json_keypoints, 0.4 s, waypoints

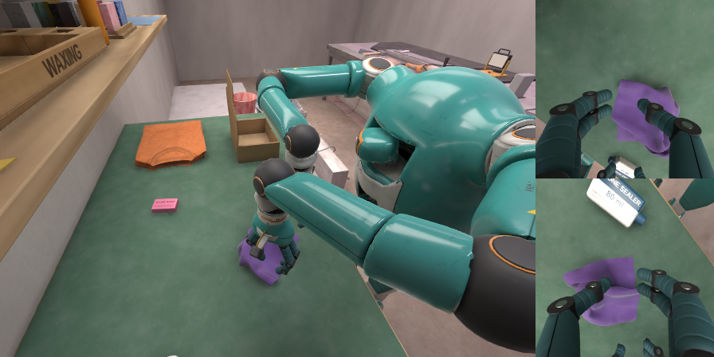R 370 29 91, -1 0 -100, -73 68 1, 34, tips 0 -27 145, 12 24 146, -12 24 146. L 463 144 90, 0 1 -100, 75 -67 -1, 34, tips 0 26 146, 12 -25 147, -12 -25 147. Base. Camera 555 461 585, -19 -76 -62, -97 23 1
{"right": {"points": [370.6, 28.9, 210.6, 389.5, 10.8, 90.4, 350.1, 47.6, 90.8], "thumb": [0.0, -26.9, 145.5], "index": [11.5, 24.2, 146.5], "middle": [-11.5, 24.2, 146.5]}, "left": {"points": [462.6, 143.2, 210.0, 482.8, 126.6, 89.9, 442.6, 162.4, 90.2], "thumb": [0.0, 26.1, 145.6], "index": [11.5, -24.9, 146.7], "middle": [-11.5, -24.9, 146.7]}, "base": [0.0, 0.0, 0.000]}

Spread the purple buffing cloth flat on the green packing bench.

{"right": {"points": [367.9, 38.0, 200.7, 387.1, 20.0, 80.5, 347.3, 57.3, 80.9], "thumb": [0.0, -26.0, 145.4], "index": [11.5, 24.6, 146.9], "middle": [-11.5, 24.6, 146.9]}, "left": {"points": [464.5, 133.9, 199.6, 484.9, 117.1, 79.5, 444.6, 153.2, 79.8], "thumb": [0.0, 26.0, 145.7], "index": [11.5, -25.2, 146.9], "middle": [-11.5, -25.2, 146.9]}}
